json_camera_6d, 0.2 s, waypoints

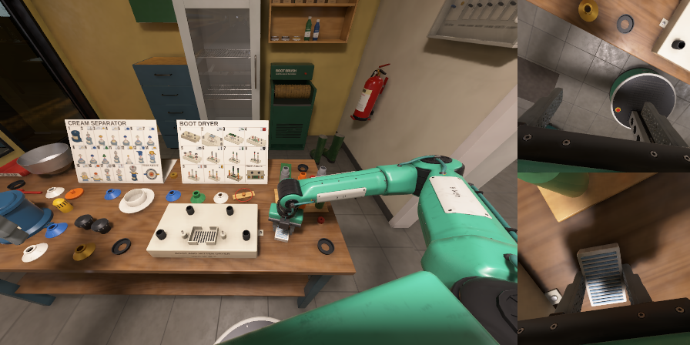R 92 217 657, -1 74 67, 97 17 -18, 50. L -502 129 305, 0 74 67, 97 -17 19, 110. Base. Head -15 42. Camera 617, 0 -74 -67
{"right": {"position": [0.092, 0.217, 0.657], "rotation": [0.244, -0.650, 0.720, 0.970, 0.169, -0.176], "gripper": 0.050}, "left": {"position": [-0.502, 0.129, 0.305], "rotation": [-0.259, -0.647, 0.717, 0.966, -0.174, 0.192], "gripper": 0.110}, "base": [0.000, 0.000, 0.000], "head": [-0.262, 0.733]}

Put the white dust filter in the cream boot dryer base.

{"right": {"position": [0.091, 0.215, 0.654], "rotation": [0.248, -0.649, 0.719, 0.969, 0.171, -0.179], "gripper": 0.044}, "left": {"position": [-0.502, 0.129, 0.305], "rotation": [-0.259, -0.648, 0.716, 0.966, -0.174, 0.193], "gripper": 0.110}, "base": [0.000, 0.000, 0.000], "head": [-0.261, 0.733]}
